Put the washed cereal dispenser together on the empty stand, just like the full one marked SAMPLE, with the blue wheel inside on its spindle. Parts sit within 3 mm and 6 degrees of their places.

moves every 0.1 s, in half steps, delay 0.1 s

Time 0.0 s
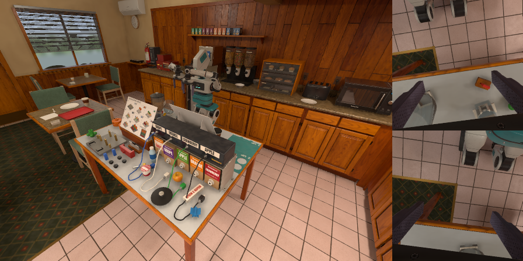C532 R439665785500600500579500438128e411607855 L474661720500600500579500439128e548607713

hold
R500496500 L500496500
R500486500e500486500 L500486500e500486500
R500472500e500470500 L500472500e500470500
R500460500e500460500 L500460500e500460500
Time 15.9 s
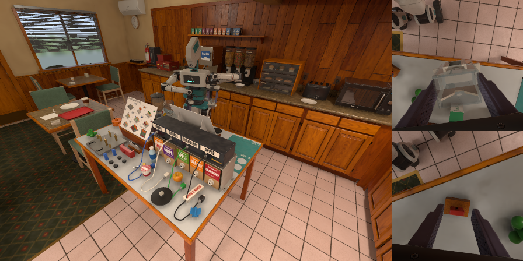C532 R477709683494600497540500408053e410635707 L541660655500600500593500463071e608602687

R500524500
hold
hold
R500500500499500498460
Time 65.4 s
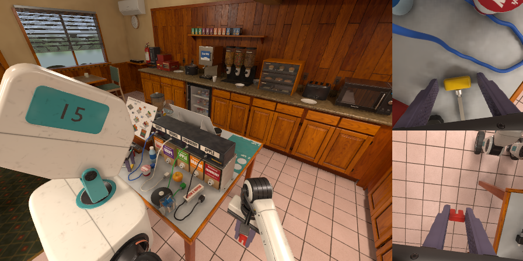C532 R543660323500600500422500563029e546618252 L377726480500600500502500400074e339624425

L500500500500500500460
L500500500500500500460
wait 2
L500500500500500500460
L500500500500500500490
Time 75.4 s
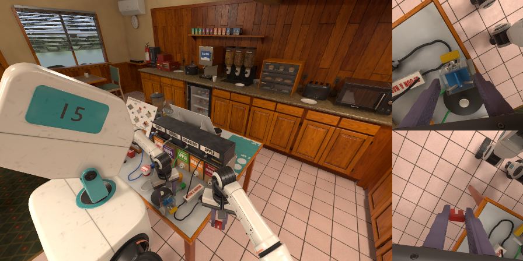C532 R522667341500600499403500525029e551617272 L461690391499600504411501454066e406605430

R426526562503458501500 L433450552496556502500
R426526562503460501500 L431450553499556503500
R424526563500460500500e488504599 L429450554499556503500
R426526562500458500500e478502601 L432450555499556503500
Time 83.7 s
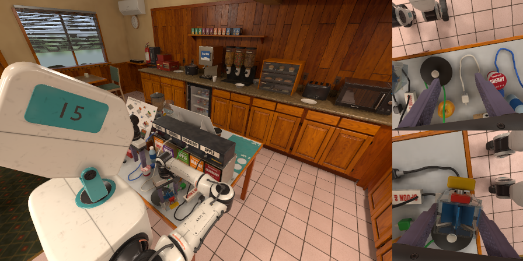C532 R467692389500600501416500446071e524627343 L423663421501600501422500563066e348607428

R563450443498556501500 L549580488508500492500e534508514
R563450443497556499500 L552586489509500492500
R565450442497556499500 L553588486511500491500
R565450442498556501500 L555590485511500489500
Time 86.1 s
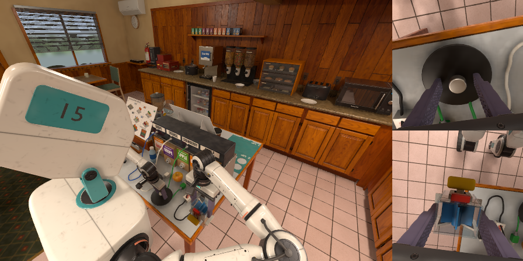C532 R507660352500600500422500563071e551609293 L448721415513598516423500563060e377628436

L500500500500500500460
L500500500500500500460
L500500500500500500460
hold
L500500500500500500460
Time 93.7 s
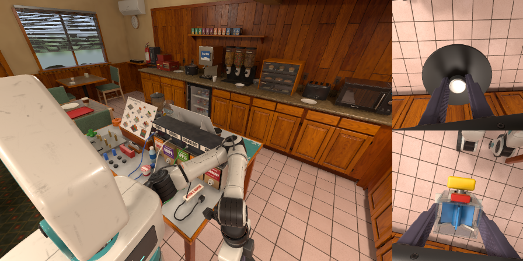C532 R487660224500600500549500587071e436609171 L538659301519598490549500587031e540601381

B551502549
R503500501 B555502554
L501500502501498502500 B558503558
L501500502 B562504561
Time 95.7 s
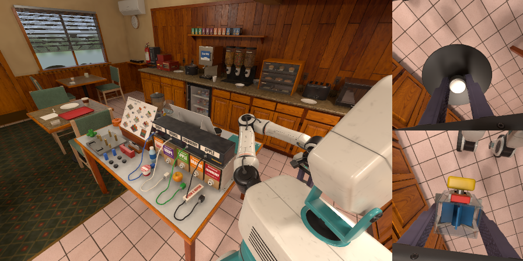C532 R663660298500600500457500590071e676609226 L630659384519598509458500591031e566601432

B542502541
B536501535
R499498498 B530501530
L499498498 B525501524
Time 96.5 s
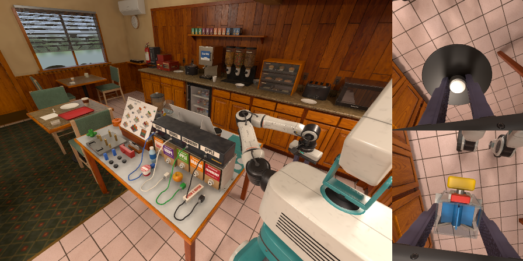C532 R686660330500600500441500581071e712609261 L637660409517598512441500581031e565601444

B506500503
B513500505
B520500507
B527500510
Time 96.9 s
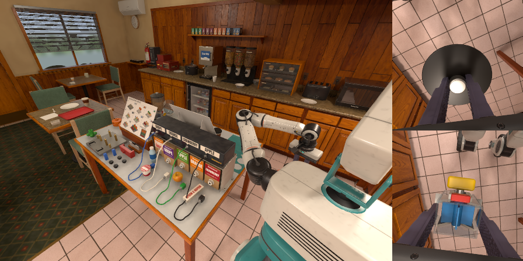C532 R687659332500600500440500580071e714609264 L638659410517598513441500580031e566601446

B533500512
B538500515
B544501517
B549501518
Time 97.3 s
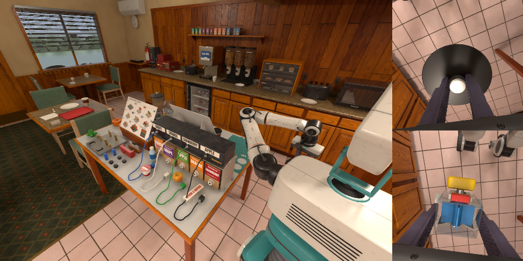C532 R698659344500600500438500578071e727609277 L646659420516598513438500578031e572601453

B553501520
L501500502 B557501522
B561501523
R501500502 B564501524
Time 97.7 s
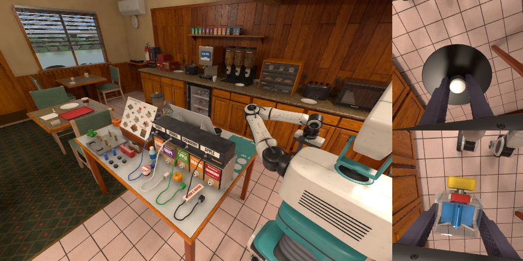C532 R714659364500600500433500574071e747609300 L657659438515598514433500574031e582601466

B567502526
B570502527
B571502527
B572502527
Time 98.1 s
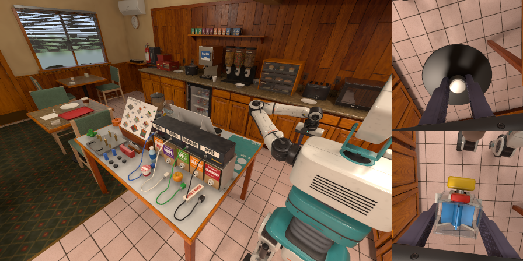C532 R732660392500600500427500569071e771609330 L670659461514598515427500569031e593601483

B572502527
B572502527
B571502527
B570501527
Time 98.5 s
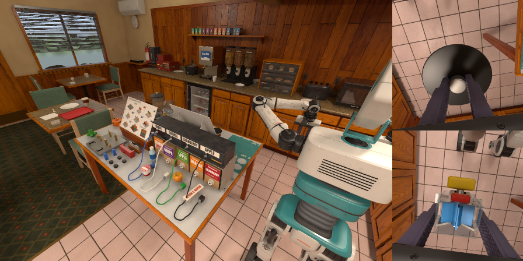C532 R750660424500600500422500562071e794609365 L682659487513598516422500563031e603601502

B569501526
B566502525
B563502524
L497500499 B559501523
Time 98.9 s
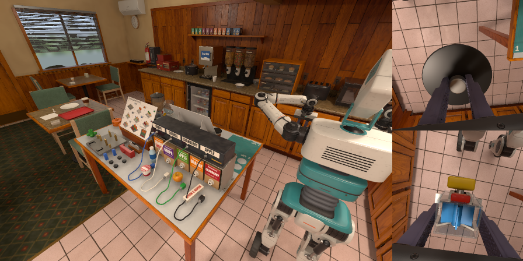C532 R765660455500600500417500556071e812609400 L692659513512598517417500556031e612601522

B555501521
B550501519
B546501517
B540500515
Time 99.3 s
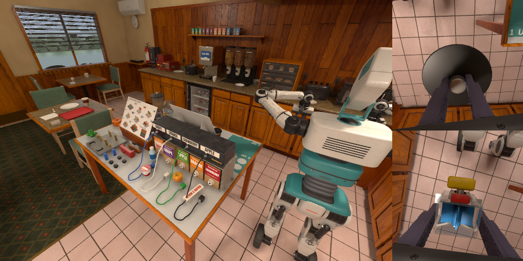C532 R774660481500600500414500550071e826609429 L698659534510598518414500551031e618601538

B535500513
B529500511
B523500509
B516500507
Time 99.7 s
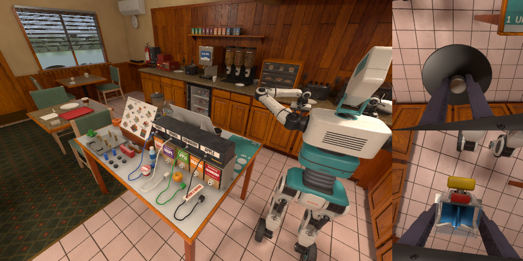C532 R780660498500600500412500547071e833609449 L701659548510598518412500547031e621601548

B509500504
hold
hold
hold
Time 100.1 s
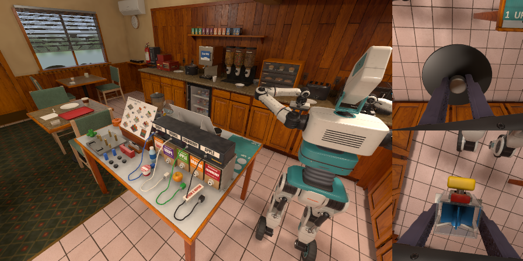C532 R781660504500600500411500546071e835610455 L702659552509598518411500546031e622601551

hold
hold
hold
hold
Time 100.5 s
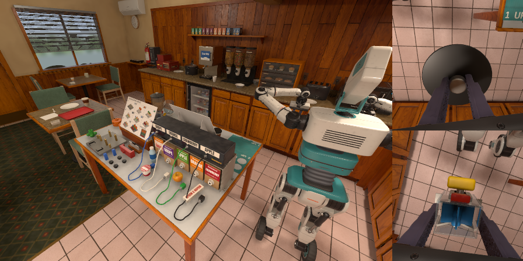C532 R781660503500600500411500546071e835610454 L702659552509598518411500546031e622601551

hold
B504500503
B512500508
B520500513
B528500517
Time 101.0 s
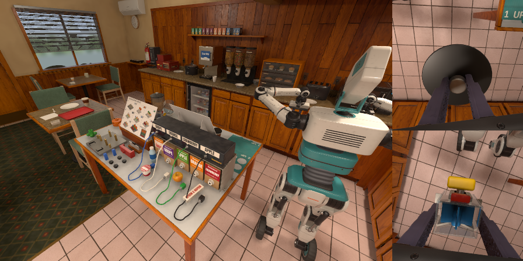C532 R781659507500600500410500544071e836610458 L702659554509598519410500544031e621601552

B535501522
B541501526
R499500503 B547501530
B553502534
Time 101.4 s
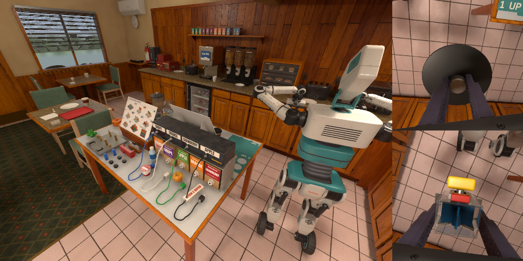C532 R784659527500600500407500538071e841609479 L701659569508598519407500538031e621601560

L498500501 B558502537
B562502540
B565503542
B567503544
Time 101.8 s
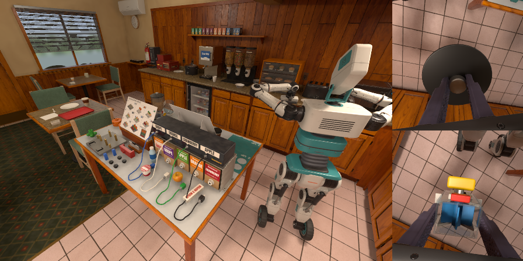C532 R784660560500600500404500527071e847609518 L697659591506598520404500527031e619601573

B569503545
B571503545
B571503545
B569503545
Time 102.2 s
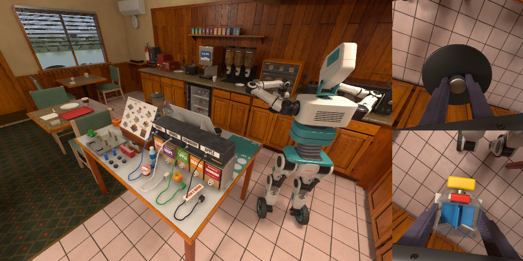C532 R780660598500600500401500513071e847610564 L689659617503598521401500513031e614601588

B567503544
B565502542
B562502540
B558502537
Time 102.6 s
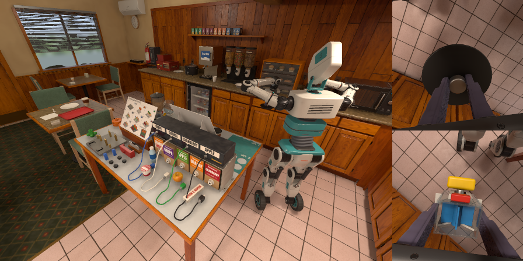C532 R771660634500600500400500500071e842609610 L678659641500598521400500500031e608601602

B553502534
B547501530
B540501526
L502498499 B533501522
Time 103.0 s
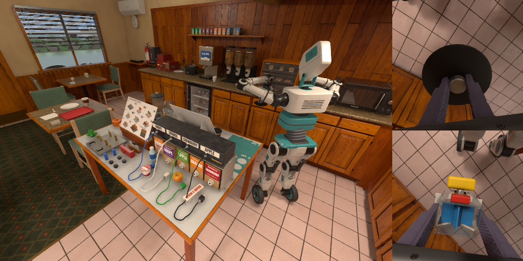C532 R760660661500600500400500490071e834610645 L668659658498598520400500490031e601601613

B527501517
R501498497 B520500512
B512500508
hold
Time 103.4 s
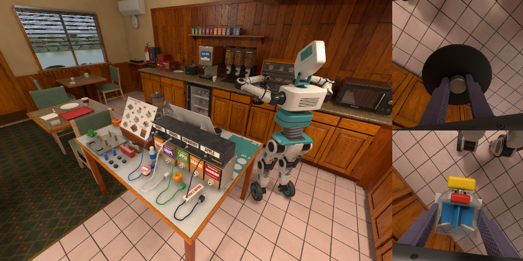C532 R755660673500600500401500485071e828610663 L662660666497598520401500485031e597601618

L501498497 B502500501
B505500502
B509500505
B513500507
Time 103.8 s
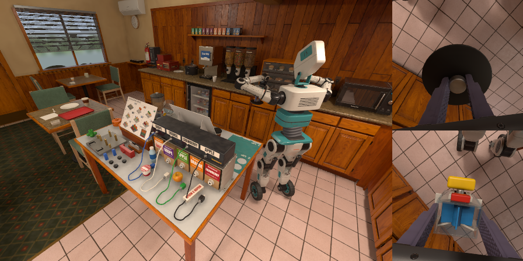C532 R754660674500600500401500485071e827610666 L661659667497598521401500485031e597601619

B516500508
B519500510
B523500512
B526500514
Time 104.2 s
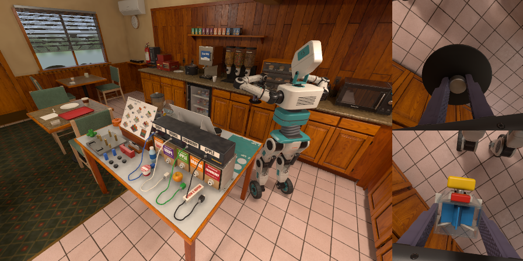C532 R750660682500600500402500482071e824610675 L658659673496598521402500482031e595601623

B529500515
B533501517
B536501518
B538501520
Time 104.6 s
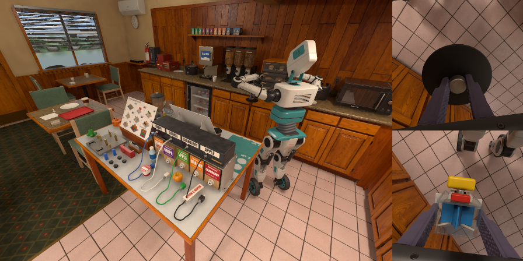C532 R743660697500600500403500477071e817610692 L651659682495598520403500477031e591601629

B541500522
B544501523
L500500500 B547501524
B550501526
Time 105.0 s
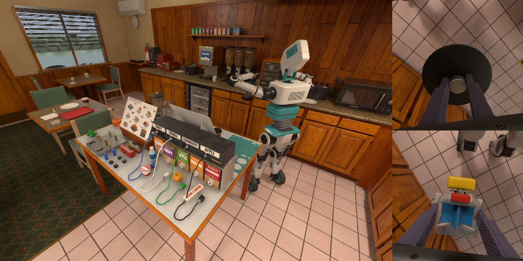C532 R732660716500600500404500471071e806610715 L641659696494598520404500471031e585601638

B553501528
B555502529
R498500501 B557502530
B560502531
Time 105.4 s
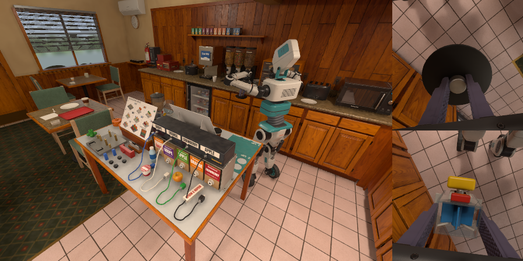C532 R715660739500600500407500462071e790610744 L627659711492598519407500463031e576601648

B562501532
B564502533
R500498500 B565502534
B567502535
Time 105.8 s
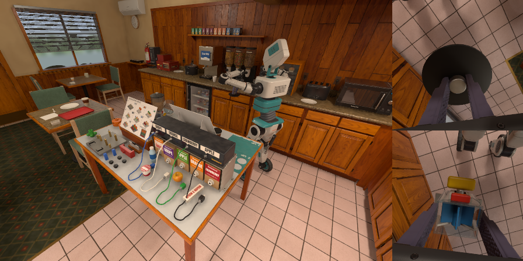C532 R694660765500600500411500453071e768610777 L609659728490598518411500454031e565601660

B569502536
B570503537
B571503538
B572502538
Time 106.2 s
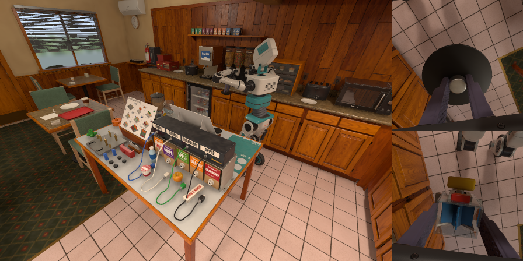C532 R667660790500600500417500444071e740609810 L587659744488598517417500444031e551601671

L499500498 B573502538
B574503539
B575503539
B576503539
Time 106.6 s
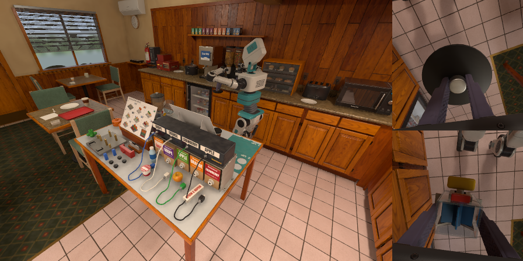C532 R637660813500600500424500434071e707609841 L562659757486598516424500435031e535601681

B576503539
B576503540
B576502540
B576502540
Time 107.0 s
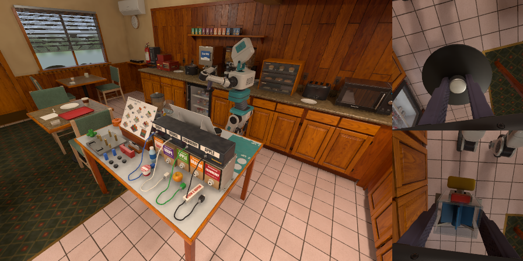C532 R602660833500600500433500426071e668609870 L535659769485598514433500426031e517601690

B575503539
B575503539
B574503539
B573502539
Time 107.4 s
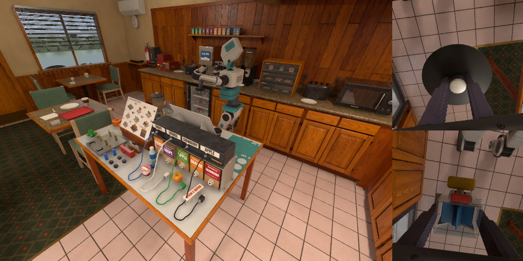C532 R565660849500600500442500418071e627609893 L506659777483598512442500418031e498601697

B572502538
B572502537
B570503536
B569503536
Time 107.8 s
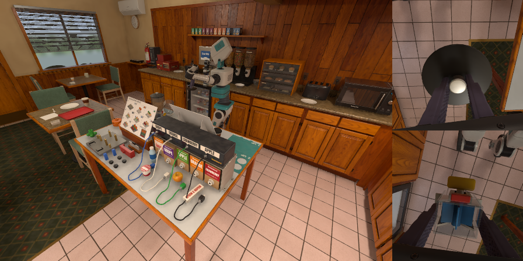C532 R529660860500600500452500412071e584609911 L479659782482598510452500412031e480601701

B567502535
B565502534
B563502533
B562502533
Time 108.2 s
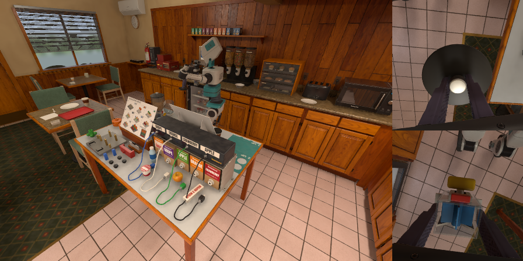C532 R494660866500600500462500408071e543609923 L453659783481598508462500408031e462601703

B560501532
B557501530
B555502528
B552502527
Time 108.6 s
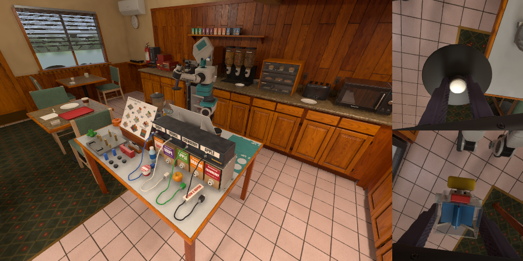C532 R463660868500600500471500404071e506609930 L430659782480598506471500404031e446601703

B550501526
B547501525
B544501523
B541501522
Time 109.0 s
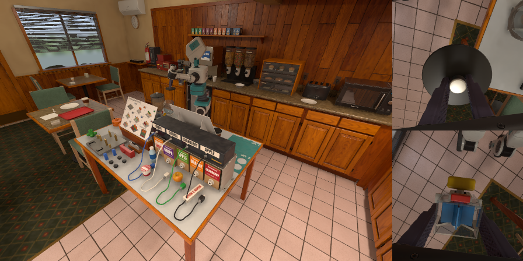C532 R437660868500600500478500402071e474609932 L411659779480598504478500402031e433601702

B539500520
B536500518
L499500503 B532500517
B529501516
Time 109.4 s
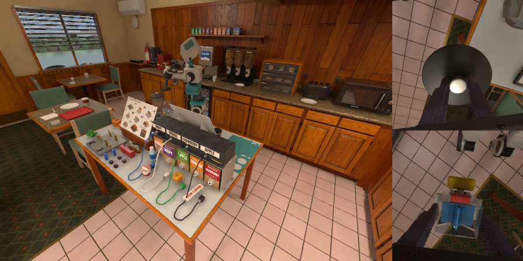C532 R417660867500600500484500401071e450609933 L396659776480598503484500401031e423601700

L502498499 B526501514
B522500511
B519500510
B516500508
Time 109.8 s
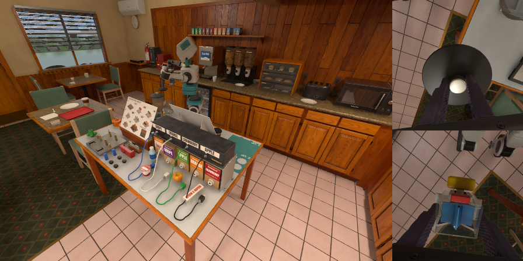C532 R405660865500600500488500401071e433609932 L387659774480598503488500401031e416601699

B512500506
B508500504
B505500503
hold
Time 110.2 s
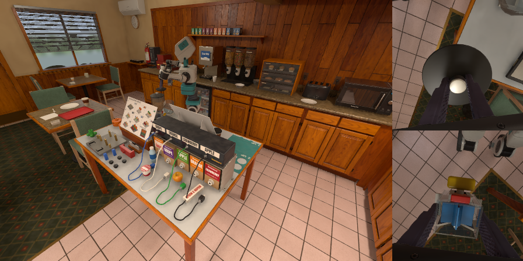C532 R399660864500600500490500401071e425610932 L383659772479598502490500401031e413601698

hold
hold
hold
B501500504
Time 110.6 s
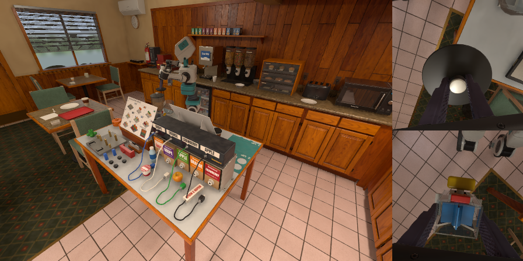C532 R399660864500600500490500400071e425609932 L383659772479598502490500401031e413601698

B502500511
B503500519
B503500525
B504500532
